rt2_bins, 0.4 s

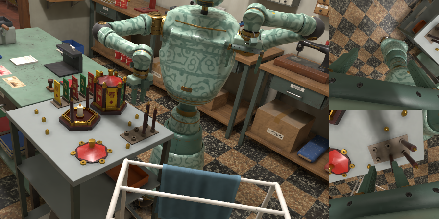R 455 -157 187, 0 0 -100, -86 50 0, 35. L 354 239 408, 0 1 -100, 0 -100 -1, 110. Base. Camera 1612 238 852, -85 -20 -50, -30 95 13

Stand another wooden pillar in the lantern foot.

0 129 160 115 128 128 128 173 128 128 128 128 128 128 0 128 128 128
